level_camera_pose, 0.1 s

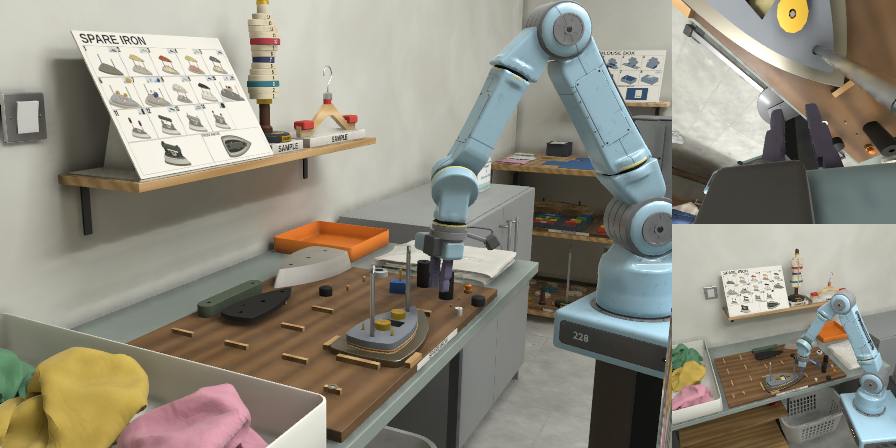R 201 402 1276, -8 100 -4, -46 0 89, 22. Base. Camera 513, 0 22 98, 100 0 0
R550601569492600496454500589022 B500500500

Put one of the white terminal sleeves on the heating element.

R556607578507600505434501575022
